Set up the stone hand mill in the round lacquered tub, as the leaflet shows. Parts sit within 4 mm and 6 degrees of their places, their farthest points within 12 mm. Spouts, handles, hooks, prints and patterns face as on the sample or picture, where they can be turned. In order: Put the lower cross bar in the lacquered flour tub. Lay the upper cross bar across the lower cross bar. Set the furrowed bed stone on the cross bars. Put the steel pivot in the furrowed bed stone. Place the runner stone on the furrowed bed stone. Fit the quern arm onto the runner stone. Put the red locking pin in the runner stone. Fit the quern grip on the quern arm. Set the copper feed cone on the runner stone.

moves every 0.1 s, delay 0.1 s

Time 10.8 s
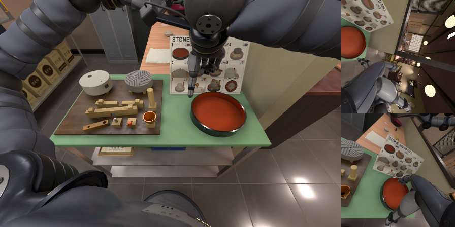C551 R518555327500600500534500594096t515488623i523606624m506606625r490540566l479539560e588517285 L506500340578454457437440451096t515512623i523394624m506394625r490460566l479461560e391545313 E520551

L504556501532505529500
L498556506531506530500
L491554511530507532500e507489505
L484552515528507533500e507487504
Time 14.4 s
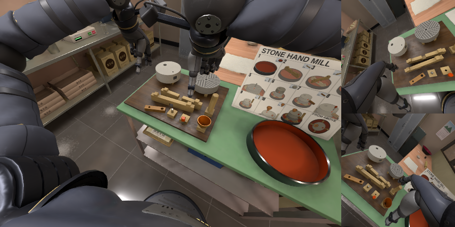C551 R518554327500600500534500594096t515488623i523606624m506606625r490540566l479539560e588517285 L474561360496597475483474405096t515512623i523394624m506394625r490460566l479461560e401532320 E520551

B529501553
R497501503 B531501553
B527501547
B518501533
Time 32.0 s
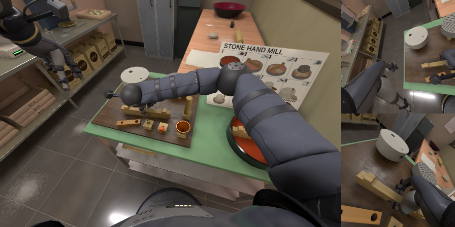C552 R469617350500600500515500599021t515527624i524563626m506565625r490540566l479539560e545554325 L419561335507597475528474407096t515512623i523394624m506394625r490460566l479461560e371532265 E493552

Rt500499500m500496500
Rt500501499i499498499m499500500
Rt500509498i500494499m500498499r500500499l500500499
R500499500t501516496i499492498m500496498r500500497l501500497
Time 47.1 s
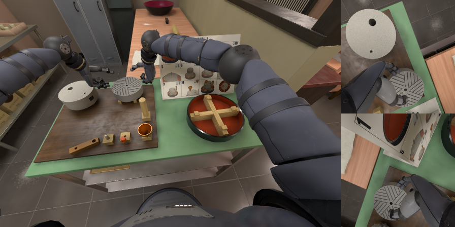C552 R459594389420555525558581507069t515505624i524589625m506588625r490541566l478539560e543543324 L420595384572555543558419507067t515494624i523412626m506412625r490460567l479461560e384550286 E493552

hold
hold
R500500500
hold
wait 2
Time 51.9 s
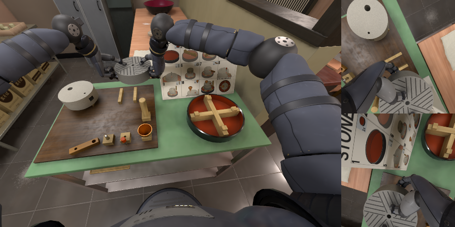C552 R472580381423553534557582500052t515517624i524587626m506582626r490543556l478541551e562538323 L442580380576553537556417502053t516484624i524413625m506419626r490457556l478458551e388544289 E493552

R543485477501507499500t501525494i498475496m500480494 L546484487501509501500t500487498m500512497e514489510
R543489477501507499500t501526494 L546489487501509501500t501481497i499521498m500516496e516493512
R542492477501507499500t501525494i499476497m500482495 L546492487501508501500t501476495i499524497m500519495e517496512
R542496477501508499500t501523495i499481498m500484496 L546495486501508501500t501473494i498526497m500520495e518496512
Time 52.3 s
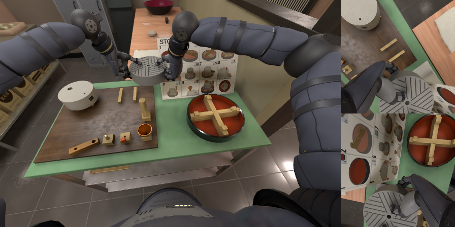C552 R493576371428553544556582493051t515517624i524585625m506581625r490543556l478541551e581535319 L464576374581553526556418495053t515484624i524413625m506418626r490457556l478458551e393541294 E493552

R542498477501508499500t500519496i499483499m500487497 L546498486502508501500i498525497e519498513
R541500477500507499500t500515497i499484499m500488497 L546500486502508501500t501475495i498523498m500519495e521497513
R541502477500507499500t499513498i499485499m500489497e533502479 L546501486501508501500t501476495i499520498m500517495
R541504477500507499500m500486497e531501477 L546503486501508501500t501479496i499519499m500516496
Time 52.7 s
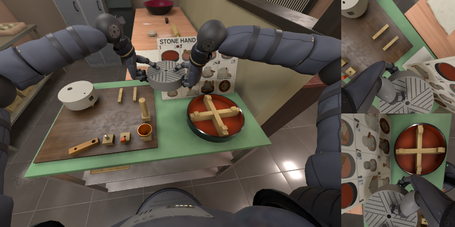C552 R512578363433553552555583486052t516518624i524587625m506582626r490543556l478541551e599535311 L483578369583553517555417488052t515484624i524414625m506419626r490457556l478458551e401541299 E493552

R540504478501508499500t499514497i499481498m500485496 L545504487501508501500t501481497i499518499m500513497
R539506478501508498500t500518497i499478498m500484496 L545507487501508501500t501483497i499517499
R539507479501507498500t500519497m500483496 L544507487502508501500t501484497i499519498m499514496
R538509479500507499500t500519496 L544509486501508501500t501482497i498521498m499515496
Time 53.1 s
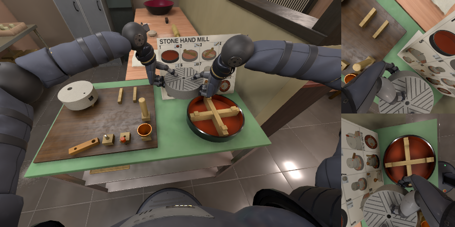C552 R530583354440553560553582480051t516518624i524586625m507582626r490543556l478541551e613538299 L502583364584553507553418481053t515484624i524413626m507418626r490457556l478458551e412543304 E493552

R538510479500507499500i498480498 L544510487501507501500t501479496i498522498m500517496
R537511480500507499500t500518497i498482499m499485496 L544511487502507500500t501476495i498523497m500518495
R537512480501507499500 L543512487502507500500t501475495i499524497
R536514480501507498500t499516497i499483499 L542513487501507501500t501476495
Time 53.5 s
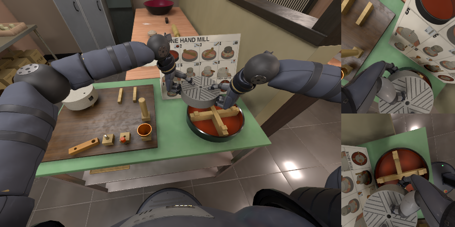C552 R547590346447553566550583474051t516518624i524587625m506582626r490543556l478541551e625544285 L521591359585553498551417475052t516484624i523414625m506419626r490457556l478458551e424546309 E493552

R534515481500507498500i499480498 L541514487501507501500t501477495i499520498m500517495
R530514483500506499500 L536514488502506501500t501478496i499519499m500516496
R524513486500505499500t499517497i499479498 L530512490502505500500t500480496i499518498m500515496
R515509490500503498500t499518497 L520509493501504500500t500481497
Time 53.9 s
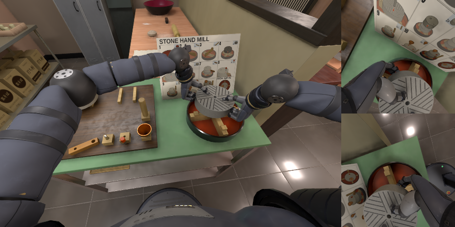C552 R562599339454553571547583469051t515518624i524587625m506582626r490543556l478541551e633548268 L537599355584553490548418470052t516484624i524413625m506419626r490457556l478458551e438551311 E493552

R508506494500502498500 L512506495i498521498
R502501497t499517497i499481498 L505500497502501501500t500482497i499518499
L502496497
Ri499479498 Li499520498m500515496
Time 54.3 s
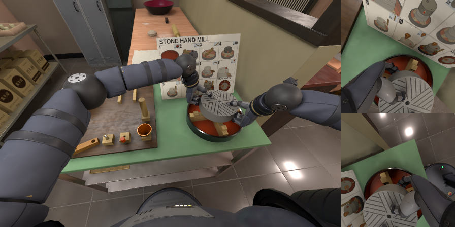C552 R566603337456554572547582467051t515518624i524586625m506582626r490543556l478541551e635550262 L542603354584553487548418469053t516484624i524413625m506419626r490457556l478458551e444554311 E493552

Ri499481498 Lt500480496i498522498m500516496
Lt500478496
hold
Lm500517495
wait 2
R498500498502500499500 L501499497502501501500
R498506497 L501503497503501501500
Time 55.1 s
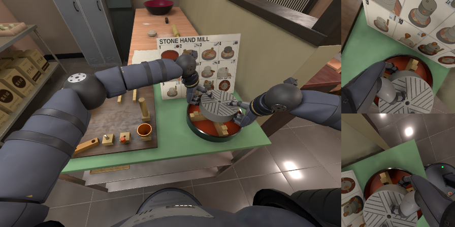C552 R566603337456554572547582467051t515518624i524586625m506582626r490543556l478541551e635550262 L542603354584553487548418469052t516484624i523414625m506419626r490457556l478458551e444554311 E493552

R498506497502500499500 L501505497503501501500
R498504499t498517497i499482499 L501503498
R498503499 L501503497
R498503499 L501502497
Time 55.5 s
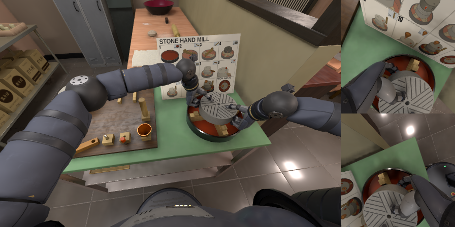C552 R567608337456551574546583469051t515518624i524586625m506582626r490543556l478541551e635551261 L542607353583554487547418467052t515484624i523414625m506419626r490457556l478458551e444556311 E493552

R498503499i499479498 L501502498
R497501499t499518497m501484496 L501501498
R497499499t498519496 L500499498
Ri499481498m500486496
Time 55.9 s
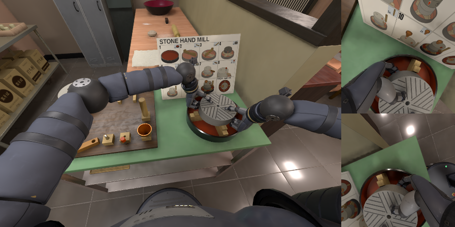C552 R567610337456551574546583469051t515517624i524585625m506580625r490543556l478541551e635551262 L542610354584553487547418467052t516484624i523414625m506419625r490457556l478458551e444558311 E493552

Rt497519496i499482498 L501498498t500476495
Rt497518497i499483499m500488497
Ri499484499
Rt497518497
hold
Lt499477496i499520498m500515496
R497500500t498514498i499488499m500491498 L502500498t499482497i500515499m500511497
R497501500t499505500i500496500m500497500 L502501498t500494499i500505500m500504499
R497501500t500499500i500501500m500501500 Lt500501500i500499500m500499500
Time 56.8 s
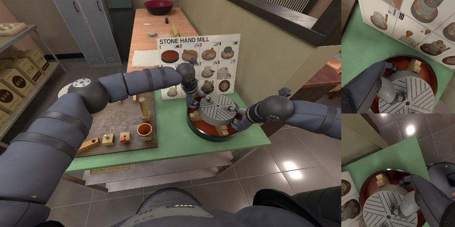C552 R567611337456551574546583470051t516516624i524584625m507580625r490543556l478541551e635551262 L542610354584553487547418467053t516485624i524415626m506420625r490457556l478458551e444558311 E493552

Rt499498500i500502500m500502500 L502501498t500502500i499498500m500498500
R498501501499500498500t499497500i500503500m500503500 Lt499503500i499497500m500497500
R500500500497500496500t499496500i500504500m500504500 L500500500502500504500t499504500i500497500m500496500
R502498498496500494500t499488500i500509500m500510500r500500503l500500503 L497499502504500506500t499512500i500491500m500491500r500500503l500502504
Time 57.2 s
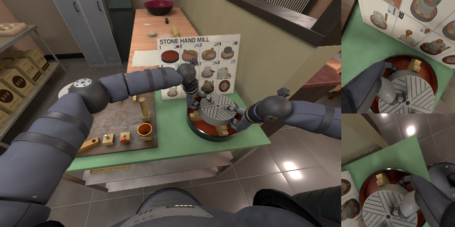C552 R567611337457552574547583470057t517512624i524587625m507582625r490543556l478541551e635551263 L543610354583554487547419466059t517488624i523411625m506417625r490457556l478458551e445558311 E493552

R503496497494500492500t498487500i499505500r500499504l500499503 L495497503506500509500t498513500i500494500m500492500r500501504l500501503e505492500
R504492497493500491500t499492500i499500500r500498507l501498506 L495492503506500510500t499507500i500498500r500502507l501502505e507492500
R505484496496500494500t500499500m500505499e498493505 L496483502504500506500t500501500i500504500l501500503e502491501
R504477497499500498500m500501500r500501503l500500503 L497477501t500498500r500499503l500500503
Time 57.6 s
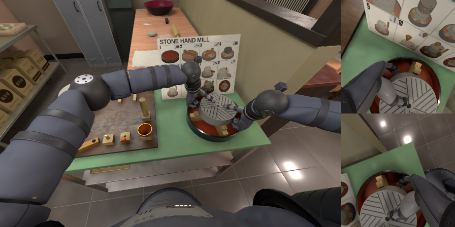C552 R568609336463562569556574463077t515500624i524593626m507591626r490541561l478540555e634550268 L541609355576564492557428460078t515500624i523405626m506409625r490459561l478460555e448554311 E493552

R502478498r500500502l500500502 L497478501r500500502l500500502
R501484498t500501500 L497484501r500500502
R501491500r500499502 L498491501l501500501
Rl501500501 L500497501r500501501l501500501
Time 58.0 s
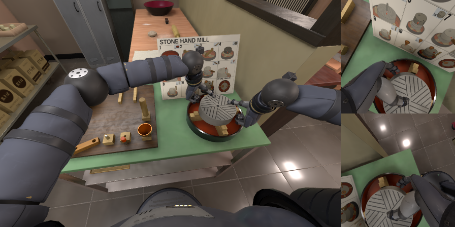C552 R569601335464563568557573462076t515501624i523592626m507592626r490541565l478539559e634548267 L540601355575565493558429459075t515498624i523408626m506408625r490459565l478460558e447550312 E493552

Lr500501501
L500500500l500501501
hold
hold
R500491500 L500491500
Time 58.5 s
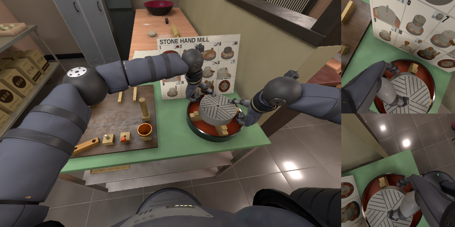C552 R569600335464563568557573462075t515502624i523592626m507592626r490541566l479539559e634548267 L540600356575565493558429459075t515498624i523408626m506408625r490460566l478461559e447550312 E493552

R499481500t500504500i500497500m500496500 L499482500
R493475499498495499500t500512500i500489500m500488500 L492474499500500502500
R485473500496489498500t500512500i500489500m500488500 L483471498500500504500
R474477502495482496500t500511500i500489500m500488500 L467473497500500506500
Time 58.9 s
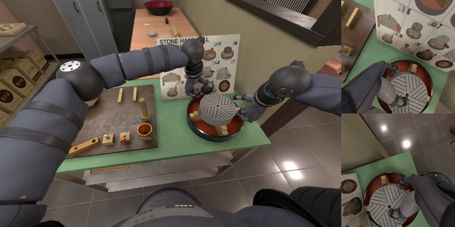C552 R568594335462565566559572463066t515506625i523587626m507587626r490541566l479539560e634547268 L538593355575566493559430459075t515498624i523408626m506408625r490460566l478461559e446546312 E493552

R465484502493476494500t500510500i500488500m500488500 L452478496500501509500
R460489502492472492500t500509500i500495500m500494500 L443483496500501511500
R459492502493471492500t500502500i500494500m500495500e475482540 L440486496499501511500
R459494502494472491500t500503500 L440489495499501512500
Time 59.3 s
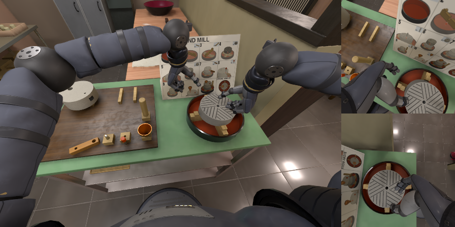C552 R552586335448576540577562483037t515521625i523573626m507572626r490541566l479539560e627542282 L516583354564577493568439459075t515498624i523408626m506408625r490460566l478461559e433537310 E493552

R459495501496472491500t500504499i500496499m499496499 L441491494500501512500
R459497501497472491500t501515496i499492498m499492497r500500498l500500498 L440492495500501512500
R459498501497472490500t500501500i500501500m500501500r500499500l500499500 L440493495499501513500
R458498501498472489500i501503501r500500501l500500501 L440494495499501513500
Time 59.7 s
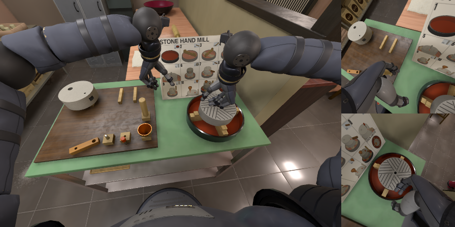C552 R533584334449585511585550515022t516529623i523566624m506566624r490541565l479539559e613535299 L488579351549587492577452458075t515498624i523408626m506408625r490460566l478461559e417532305 E493552

R458498501500472489500i501504501r500500501l500500501 L440495495500500512500
R458499500501472490500m500501500e455488525 L440496495500500512500
R457500499502472490500e456487521 L441496495499501512500
R457500499504472490500 L446497495499501511500
